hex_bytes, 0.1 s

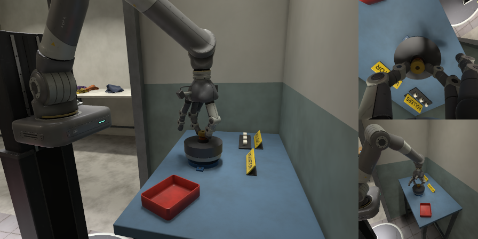R 72 241 744, 0 100 0, -56 0 83, 30, tips 0 -29 176, 30 94 176, 0 24 178, -30 94 176. Base. Camera 361, -1 26 97, 100 4 0

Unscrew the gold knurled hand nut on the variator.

8038017FC7FF7FFA82C4480080080080081B7F38008168008008197F4800800800
